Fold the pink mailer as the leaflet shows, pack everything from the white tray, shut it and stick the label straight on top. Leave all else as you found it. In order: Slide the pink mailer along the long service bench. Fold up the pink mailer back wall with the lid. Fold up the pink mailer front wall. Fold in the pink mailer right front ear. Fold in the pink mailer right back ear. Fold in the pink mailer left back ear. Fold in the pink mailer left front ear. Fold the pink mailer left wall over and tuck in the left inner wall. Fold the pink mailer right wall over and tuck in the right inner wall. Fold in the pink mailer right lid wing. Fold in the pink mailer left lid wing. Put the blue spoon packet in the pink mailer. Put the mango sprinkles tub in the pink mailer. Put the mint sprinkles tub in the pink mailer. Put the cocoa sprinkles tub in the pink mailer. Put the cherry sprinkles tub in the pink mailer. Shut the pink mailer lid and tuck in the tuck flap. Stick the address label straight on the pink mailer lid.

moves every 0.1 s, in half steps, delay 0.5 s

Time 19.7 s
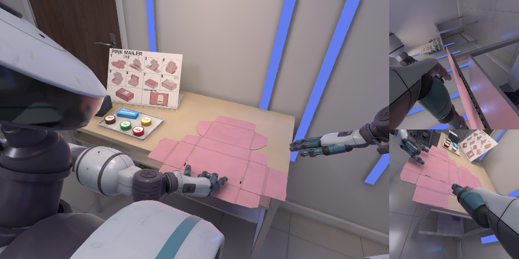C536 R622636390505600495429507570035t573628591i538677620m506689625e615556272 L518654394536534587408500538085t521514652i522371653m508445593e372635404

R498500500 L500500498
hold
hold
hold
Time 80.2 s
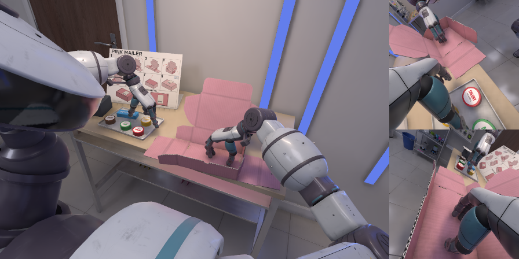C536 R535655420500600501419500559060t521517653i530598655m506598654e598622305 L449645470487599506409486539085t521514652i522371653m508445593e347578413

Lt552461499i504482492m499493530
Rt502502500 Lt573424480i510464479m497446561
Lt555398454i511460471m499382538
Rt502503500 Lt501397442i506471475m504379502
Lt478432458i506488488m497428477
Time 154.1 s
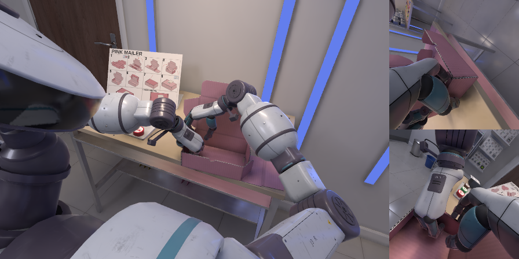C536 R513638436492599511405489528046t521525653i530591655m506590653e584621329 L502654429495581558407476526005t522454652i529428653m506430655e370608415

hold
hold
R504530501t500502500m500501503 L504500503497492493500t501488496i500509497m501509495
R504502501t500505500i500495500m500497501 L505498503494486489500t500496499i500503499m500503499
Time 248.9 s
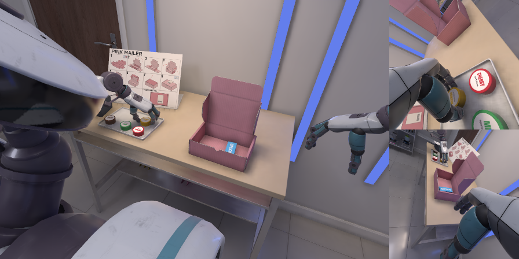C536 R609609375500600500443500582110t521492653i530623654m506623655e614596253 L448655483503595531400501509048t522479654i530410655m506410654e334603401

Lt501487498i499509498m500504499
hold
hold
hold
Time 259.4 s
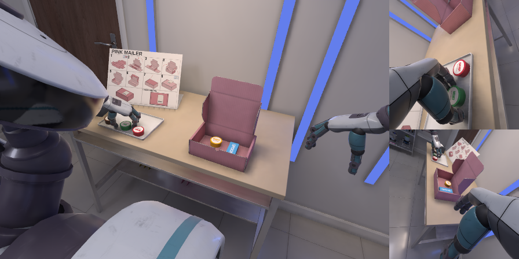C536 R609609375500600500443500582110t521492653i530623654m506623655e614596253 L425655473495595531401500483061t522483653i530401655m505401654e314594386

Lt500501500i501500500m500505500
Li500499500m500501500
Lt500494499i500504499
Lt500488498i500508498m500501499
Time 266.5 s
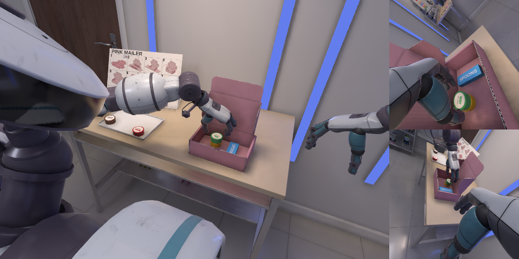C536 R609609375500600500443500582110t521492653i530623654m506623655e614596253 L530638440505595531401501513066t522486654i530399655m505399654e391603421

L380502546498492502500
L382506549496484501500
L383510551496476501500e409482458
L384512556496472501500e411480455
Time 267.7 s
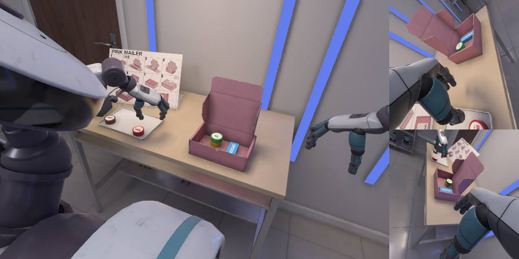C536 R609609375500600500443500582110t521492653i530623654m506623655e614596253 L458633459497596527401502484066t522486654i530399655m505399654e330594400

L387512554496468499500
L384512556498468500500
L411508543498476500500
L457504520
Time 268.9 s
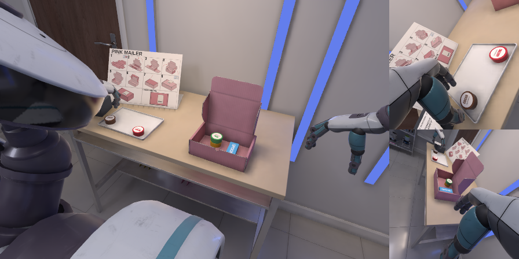C536 R609609375500600500443500582110t521492653i530623654m506623655e614596253 L403639485487598516422500437066t522486654i530399655m505399654e308586381

L500534500
L500528500
L502522498
hold
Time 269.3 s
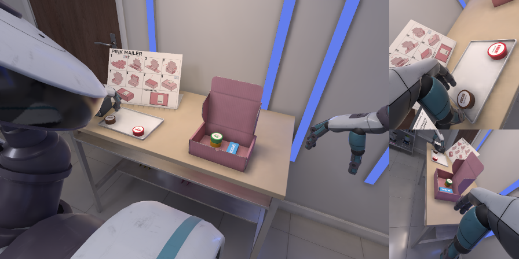C536 R609609375500600500443500582110t521492653i530623654m506623655e614596253 L403645485487598516422500437066t522486654i530399655m505399654e309588382

Lt500499500
hold
Lt501497500i500502500m501502500
Lt501494500i500505500m501505500
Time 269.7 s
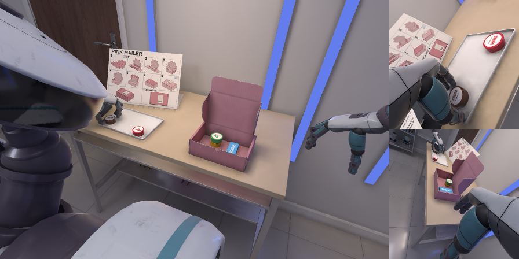C536 R609609375500600500443500582110t521492653i530623654m506623655e614596253 L403654486487598516422500437066t522486654i530399655m505399654e309589382

Lm500505500
Li500505500m500505500
Lt500496500i500505500m500505500
Lt500496500i500505500m500505500
Lt500496500i500505500m500505500
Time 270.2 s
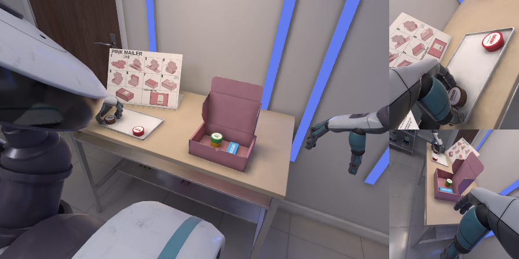C536 R609609375500600500443500582110t521492653i530623654m506623655e614596253 L403654485487598516422500437066t520486653i530400655m505399654e309589382

Lt500496500i500505500m500505500
Lt500501500i499500500m500505500
Li500499500m500505500
Lm500505500
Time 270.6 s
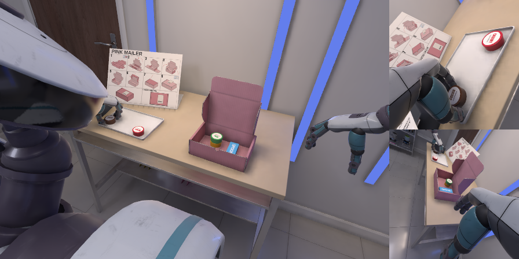C536 R609609375500600500443500582110t521492653i530623654m506623655e614596253 L403655486487598516422500437054t521480653i530406655m506406654e309589382

Lt500496500i500502500m500499500
Lt501490499i500505499m500500499
Lt501486498i500508499m500501499
Li500508499m500504499
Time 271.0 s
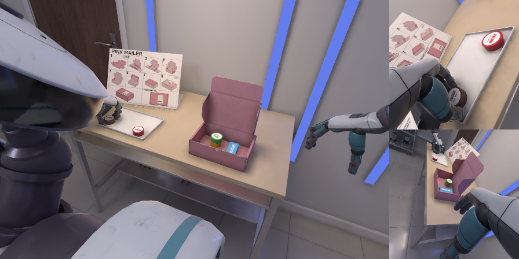C536 R609609375500600500443500582110t521492653i530623654m506623655e614596253 L403655486487598516422500437047t521478654i530409655m506412654e309589382

Lt500488498i500509498m500505499
hold
hold
Lt501488498
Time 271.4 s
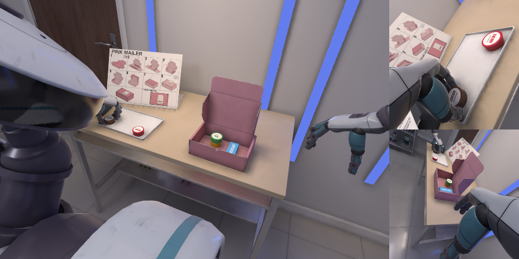C536 R609609375500600500443500582110t521492653i530623654m506623655e614596253 L403655486487598516422500437046t521477654i530409655m506413654e309589382

hold
L500496500
L500476500
L498450498
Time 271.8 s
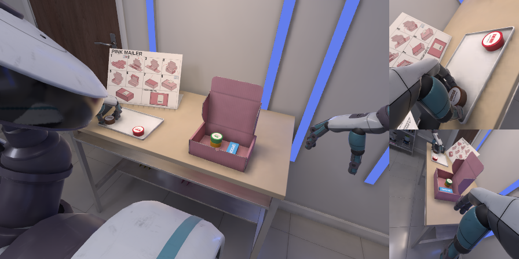C536 R609609375500600500443500582110t521492653i530623654m506623655e614596253 L403655486487598516422500437043t521476653i530410654m506414654e309589382

L497420493
L503404484500502500500
L528412473500508500500
L559436463500516500500
L584468460498522500500
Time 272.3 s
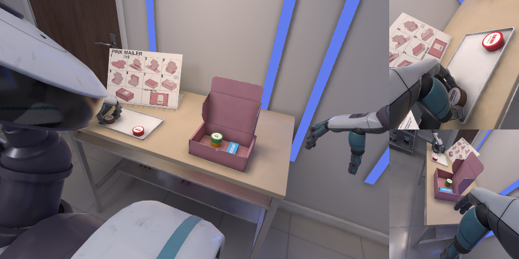C536 R609609375500600500443500582110t521492653i530623654m506623655e614596253 L403653486487598516422500437043t521476653i530410654m506414654e309589382

L596488459498526500500e533510536
L601500456500528502500e537512538
L599498455500528500500e541516539
L599498455498526500500e545520540
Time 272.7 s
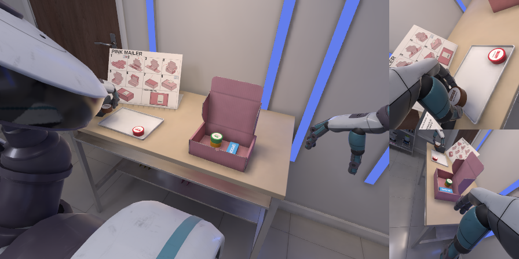C536 R609609375500600500443500582110t521492653i530623654m506623655e614596253 L405635482488598517420501439043t521476653i530410654m506414654e308585381

L599496457498526500500e547516540
L599498457500526500500
L599500455500528500500
L599498455500528500500
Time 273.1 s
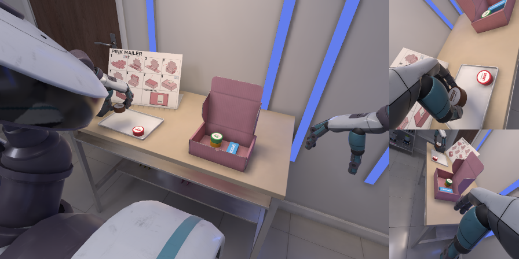C536 R609609375500600500443500582110t521492653i530623654m506623655e614596253 L425631474491598519411500455043t521476653i530410654m506414654e314587388

L599498457500526498500
L599498455498526498500e567514541
L599498455498526500500e573510542
L599496457500526500500e579510541
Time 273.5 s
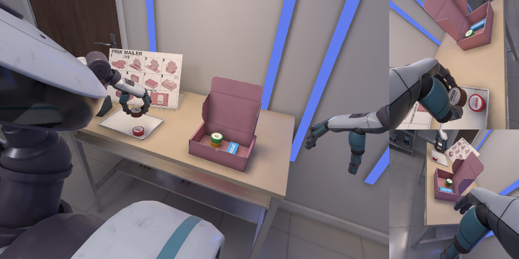C536 R609609375500600500443500582110t521492653i530623654m506623655e614596253 L446630464494598520404500473043t521476653i530410654m506414654e324591396

L599500455500524500500e578514537
L600500453500518498500e579512533
L598502451500510498500
L596502451
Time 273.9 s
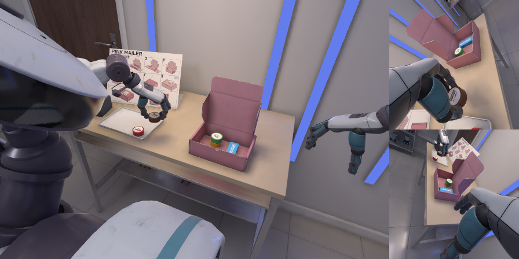C536 R609609375500600500443500582110t521492653i530623654m506623655e614596253 L467630454499598521400500493043t521476653i530410654m506414654e338595405

L597502449500502500500
L597502449e587506522
L596508453e584506518
L584534469e576518510
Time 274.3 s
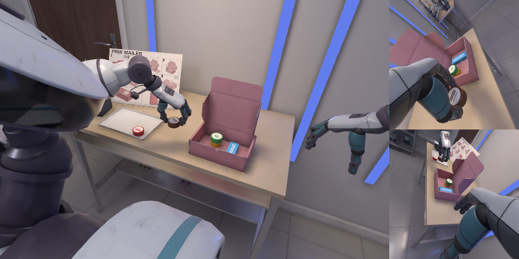C536 R609609375500600500443500582110t521492653i530623654m506623655e614596253 L489630445502598521401500510043t521476653i530410654m506414654e355598414

L570562488e561532501
L547586512e536542493
L525592528
L507574524
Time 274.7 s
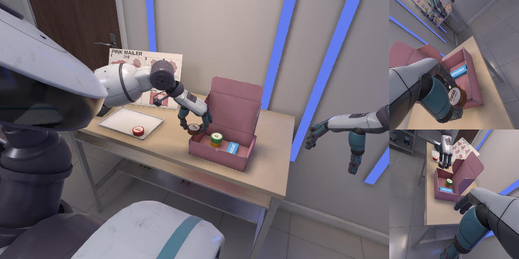C536 R609609375500600500443500582110t521492653i530623654m506623655e614596253 L510631434502598520401500513043t521476653i530410654m506414654e373600419

L500542510
L498526502
L498524500
L500516502
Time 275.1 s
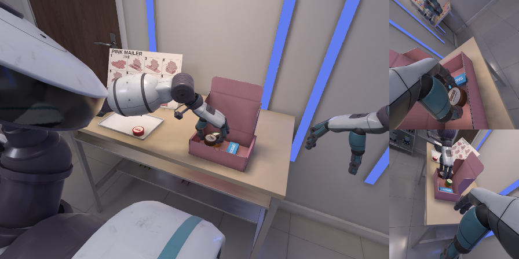C536 R609609375500600500443500582110t521492653i530623654m506623655e614596253 L525639430502598520401500513043t521476653i530410654m506414654e387605420

hold
hold
hold
Lt501491499i499507499m500503499
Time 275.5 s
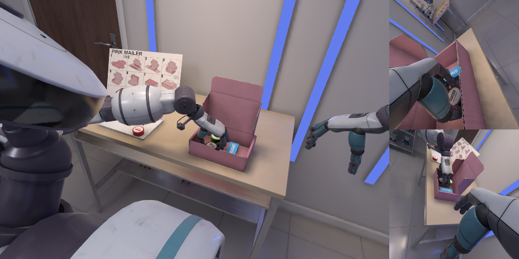C536 R609609375500600500443500582110t521492653i530623654m506623655e614596253 L527653433503598520401500513043t521476653i530410654m506414654e388611418

Lt500497500i500502500m500501500
Lt500501500i500499500m500499500
hold
Li500499500m500499500
Lt500501500i500499500m500499500
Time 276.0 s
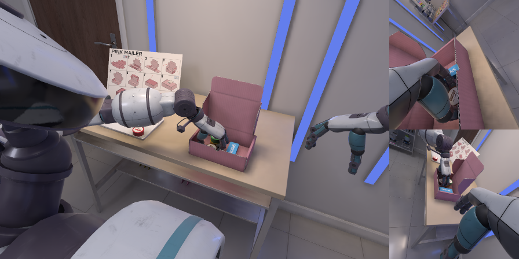C536 R609609375500600500443500582110t521492653i530623654m506623655e614596253 L527655434503598521401500513043t521476653i530410654m506414654e388612418

Lt500503500i500497500m500497500
Lt500507500i500493500m500491500
Lt500508500i500491500m500487500
Lt500505500i500494500
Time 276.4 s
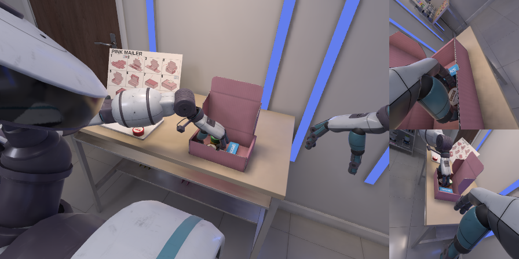C536 R609609375500600500443500582110t521492653i530623654m506623655e614596253 L527655434503598521401500513047t521478653i530408654m506413654e388612418

hold
Lt501500500
hold
hold
L500496500
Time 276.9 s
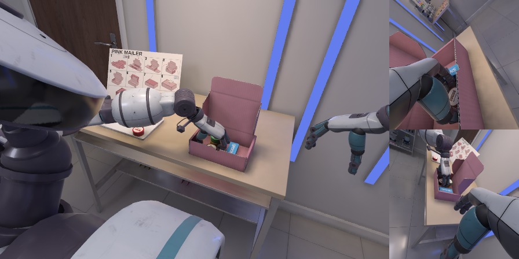C536 R609609375500600500443500582110t521492653i530623654m506623655e614596253 L527655434503598521401500513060t521484653i530402655m505404655e388612418

L500472500
L497442495
L490414481e493456513
L476400470e483450513
L446414487e454456507
L415442515
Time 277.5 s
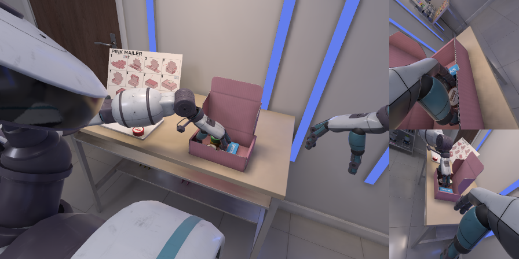C536 R609609375500600500443500582110t521492653i530623654m506623655e614596253 L527655434503598521401500513066t521486653i530399655m505399654e388612418

L397468542
L393488553
L392500557e405490474
L392502555498498502500e408488471
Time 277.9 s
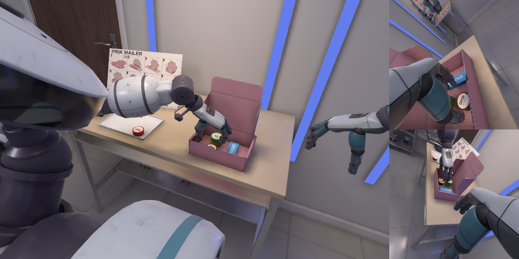C536 R609609375500600500443500582110t521492653i530623654m506623655e614596253 L524638430503598521401501513066t522486653i530399655m505399654e386604420

L389504552500494502500e409488467
L388512548500488502500e408490462
L387518544500486500500e409490456
L387520540500484500500e412490453
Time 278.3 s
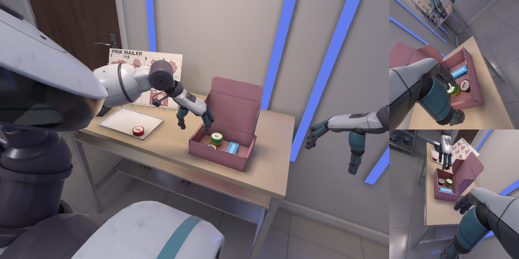C536 R609609375500600500443500582110t521492653i530623654m506623655e614596253 L504630437503598521401501513066t522486653i530399655m505399654e368600417

L387522540500482502500e418488452
L390522538500482502500e424484452
L390522538500482500500e427482448
L396520538500484500500e436482452
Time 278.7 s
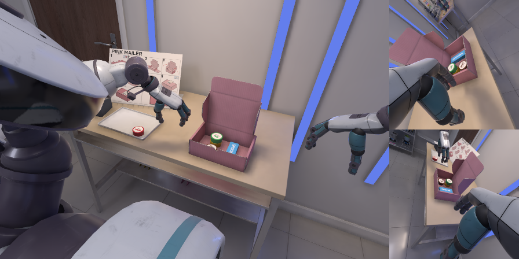C536 R609609375500600500443500582110t521492653i530623654m506623655e614596253 L481631448502598521400500508066t522486653i530399655m505399654e348598410

L434514523
L478504510
L500502502500498502500
hold
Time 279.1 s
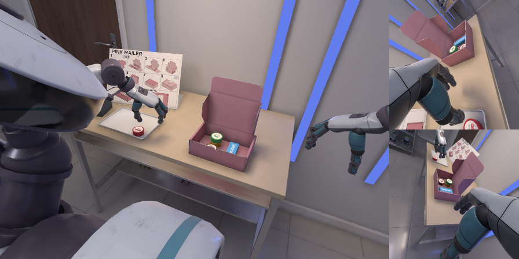C536 R609609375500600500443500582110t521492653i530623654m506623655e614596253 L456636457499598521400500496066t522486653i530399655m505399654e329595400

hold
L502534500
L504566503
L504568503
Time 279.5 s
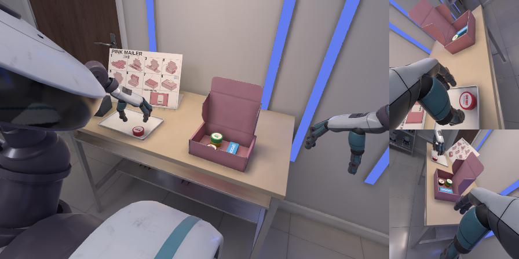C536 R609609375500600500443500582110t521492653i530623654m506623655e614596253 L442638462499598521401501489066t522486653i530399655m505399654e320593393

L502546502
L502534500
L500532498
L500520500
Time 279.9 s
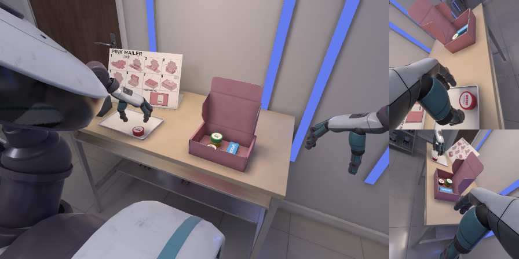C536 R609609375500600500443500582110t521492653i530623654m506623655e614596253 L442641462498598521401500488066t522486653i530399655m505399654e321593393

hold
hold
hold
Lt500498500i500502500m500502500
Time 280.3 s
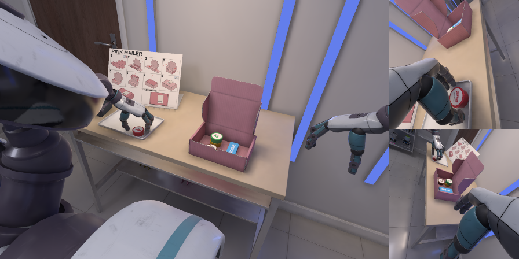C536 R609609375500600500443500582110t521492653i530623654m506623655e614596253 L442652462498598521401500488066t522486653i530399655m505399654e321597392

Lt500495500i500505500m500505500
L500502500t500495500
Lt500495500i500505500m500505500
L500500500t500496500i500505500m500505500
Lt500496500i500505500m500505500
Lt500496500i500505500m500505500
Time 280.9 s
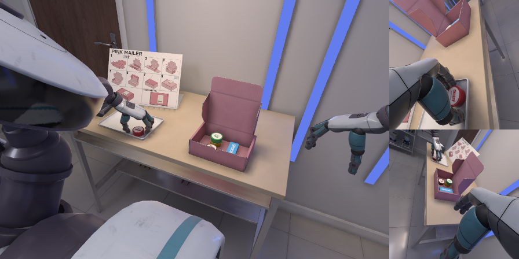C536 R609609375500600500443500582110t521492653i530623654m506623655e614596253 L442655462498598521401500488065t521485653i530400655m505399654e322598392

Lt500496500i500505500m500505500
Lt500501500i499500500m500505500
Lm500501500
Lt500495499i500503499
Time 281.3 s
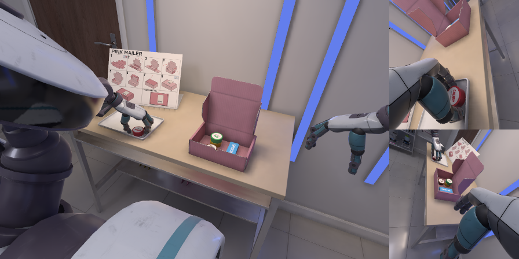C536 R609609375500600500443500582110t521492653i530623654m506623655e614596253 L442655462498598521401500488053t522479653i530406655m506406654e322598392

Lt500488498i500507499m500501499
Lt501486498i500509499m500503499
Lm500504499
hold
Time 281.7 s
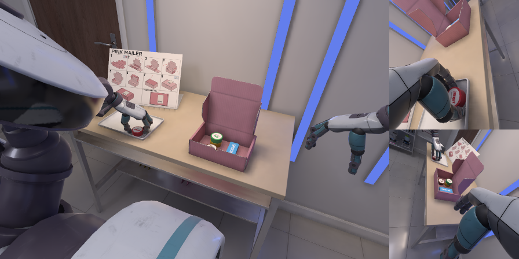C536 R609609375500600500443500582110t521492653i530623654m506623655e614596253 L442655462498598521401500488047t522478654i530409655m506411655e322598392

Li500509498
hold
hold
L500496500
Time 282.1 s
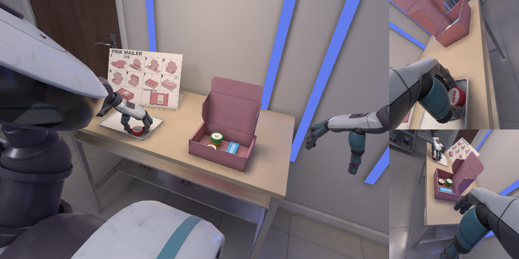C536 R609609375500600500443500582110t521492653i530623654m506623655e614596253 L442655462498598521401500488045t521476653i530410655m505411654e322598392

L500476500
L500450498
L497422493e493468503
L501406486500502500500
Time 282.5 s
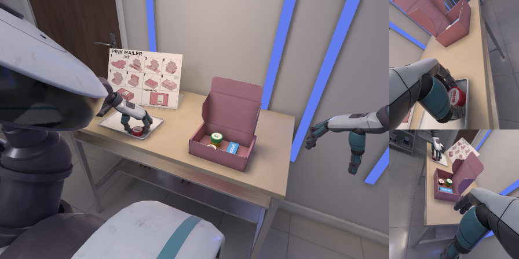C536 R609609375500600500443500582110t521492653i530623654m506623655e614596253 L442655462498598521401500488045t521476653i530410655m505412654e322598392

L527412477500506500500
L559436473498510500500
L584464470498512500500
L596486469500514502500e567512549
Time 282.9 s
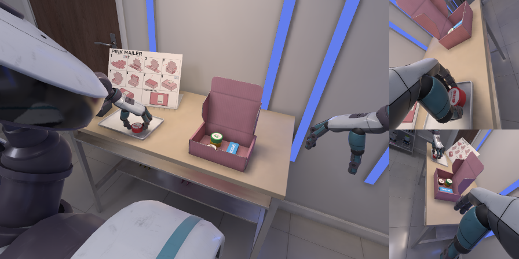C536 R609609375500600500443500582110t521492653i530623654m506623655e614596253 L442648462498598521401500488045t521476653i530410655m505412654e321597392

L603496468500516500500e572514548
L603496468500516500500e576512547
L601496468500514500500
L599496466500514500500
